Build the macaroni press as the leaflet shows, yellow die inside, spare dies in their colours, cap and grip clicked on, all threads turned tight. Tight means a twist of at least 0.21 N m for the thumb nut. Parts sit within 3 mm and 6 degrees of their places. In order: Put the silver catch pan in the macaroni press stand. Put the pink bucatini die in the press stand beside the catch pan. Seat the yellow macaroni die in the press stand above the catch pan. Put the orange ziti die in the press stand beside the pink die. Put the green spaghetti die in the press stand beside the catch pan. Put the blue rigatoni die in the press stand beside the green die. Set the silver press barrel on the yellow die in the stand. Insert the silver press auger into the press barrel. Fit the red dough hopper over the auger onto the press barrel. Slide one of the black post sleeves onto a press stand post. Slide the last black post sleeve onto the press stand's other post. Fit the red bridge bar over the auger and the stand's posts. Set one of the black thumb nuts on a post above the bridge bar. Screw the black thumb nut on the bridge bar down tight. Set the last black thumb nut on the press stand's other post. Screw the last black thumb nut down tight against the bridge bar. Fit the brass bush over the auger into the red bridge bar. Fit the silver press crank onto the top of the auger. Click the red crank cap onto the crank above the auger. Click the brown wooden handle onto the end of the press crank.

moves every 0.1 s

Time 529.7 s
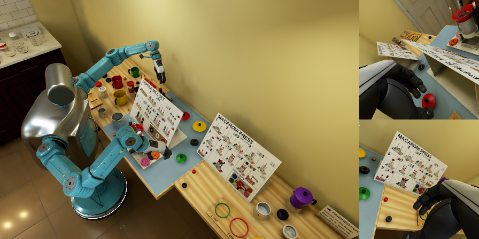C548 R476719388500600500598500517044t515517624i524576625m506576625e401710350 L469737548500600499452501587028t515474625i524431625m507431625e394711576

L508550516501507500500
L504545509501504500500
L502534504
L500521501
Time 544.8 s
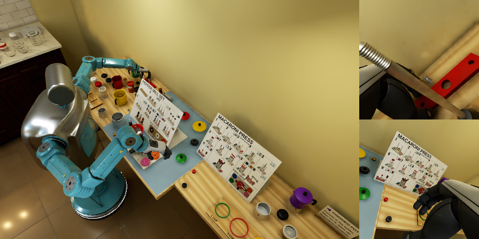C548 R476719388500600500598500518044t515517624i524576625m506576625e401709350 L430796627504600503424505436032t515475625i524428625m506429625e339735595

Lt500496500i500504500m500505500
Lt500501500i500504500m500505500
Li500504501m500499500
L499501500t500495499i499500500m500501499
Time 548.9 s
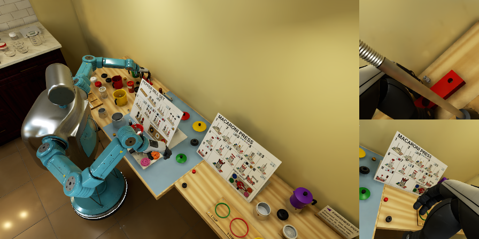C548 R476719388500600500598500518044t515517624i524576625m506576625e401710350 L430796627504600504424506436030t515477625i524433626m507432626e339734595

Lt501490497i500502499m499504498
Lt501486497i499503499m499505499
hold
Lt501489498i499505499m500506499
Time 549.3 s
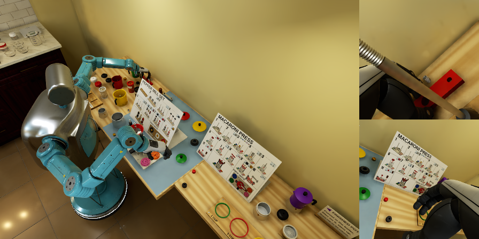C548 R476719388500600500598500517044t515517624i524576625m506576625e401710350 L430796627504600504424506436027t515474624i523432626m506432626e339734595

Lm500506498
hold
hold
L500491500
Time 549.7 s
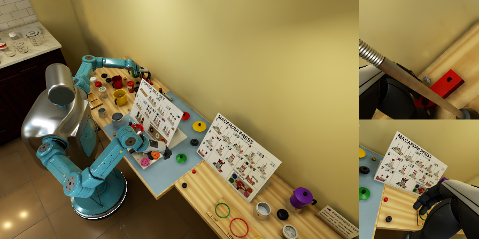C548 R476719388500600500598500517044t515517624i524576625m506576625e401710350 L430796627504600504424506436027t515474624i523432626m506432625e339734595

L500479500
L500464500t500490498i500504499m500506499e496504499
L500452500m500507498
L500445500i500504499
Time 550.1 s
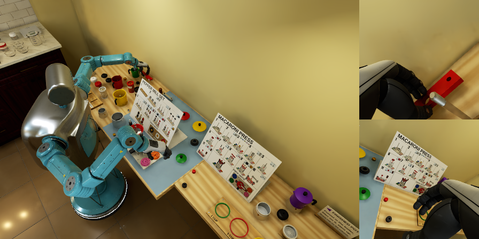C548 R476719388500600500598500518044t515517624i524576625m506576625e401710350 L430780627505600503424506436023t515471624i523434625m506432626e338735595

L500444499t501491498
L502443496
L503444492
L504446484
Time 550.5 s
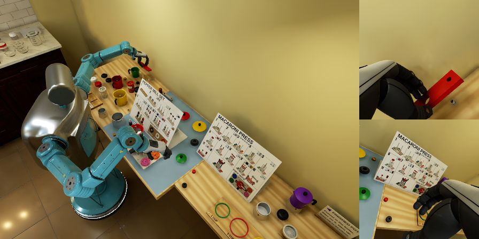C548 R476719388500600500598500518044t515517624i524576625m506576625e401710350 L430756625504600503424506436023t515471624i523435625m506432626e340732595

L505449476
L507454469
L509459463
L510465457
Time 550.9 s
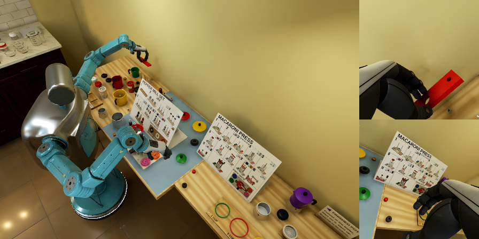C548 R476719388500600500598500517044t515517624i524576625m506576625e401710350 L433738611504600504424506436023t515471624i523435625m506432626e348727596

L510470453
L509475450
L509478448e522481495
L509482446t502491498e522478494
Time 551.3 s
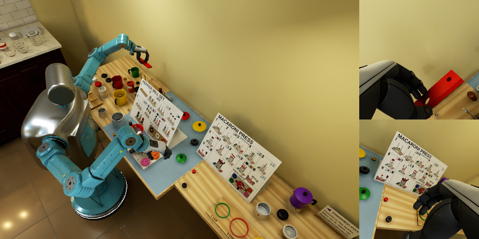C548 R476719388500600500598500518044t515517624i524576625m506576625e401709350 L437727590504600504424506436023t515471624i523435625m506432626e357720595

L509485446
L508489445
L507491444
L506492444
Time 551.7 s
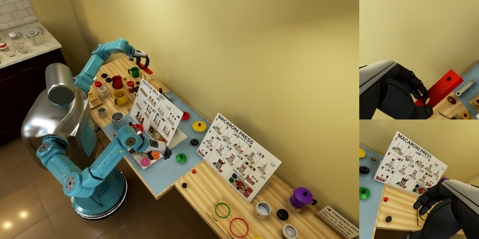C548 R476719388500600500598500517044t515517624i524576625m506576625e401709350 L440723567504600504424506436023t516471624i523434625m506433626e367711591

L505493444e528475483
L505495443e528474480
L504497443e525470477
L503499443e522466473
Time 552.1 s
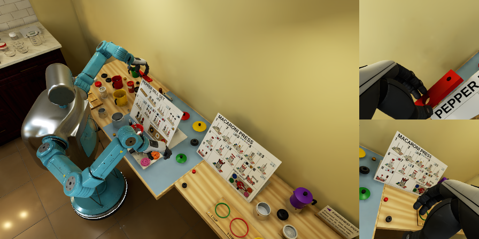C548 R476719388500600500598500517044t515517624i524576625m506576625e401710350 L442721543504600504424506436023t516471624i523434625m506433626e379700582

L502499443e519463469
L501500444e519465465
L501501444e521472463
L500502443e520474460
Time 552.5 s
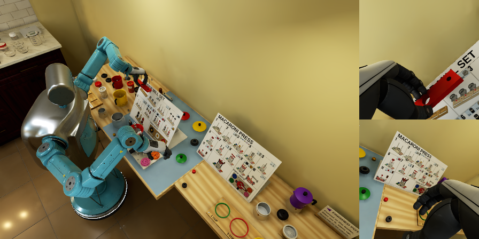C548 R476719388500600500598500517044t515517624i524576625m506576625e401709350 L442722519504600504424506436023t516471624i523434625m506433626e387686568

L499504443e517474456
L498504443e517478454
L497504444e518485453
L497506444e517489451
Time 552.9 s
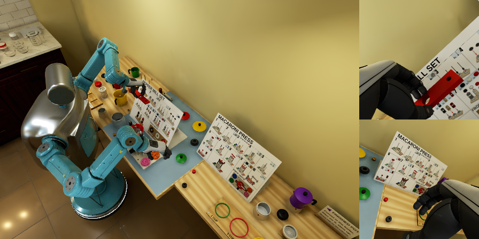C548 R476719388500600500598500517044t515517624i524576625m506576625e401709350 L441724495504600504424506436023t516471624i523434625m506433626e395677549

L496506444e517495451
L495506444e517500450
L494508444
L493508446
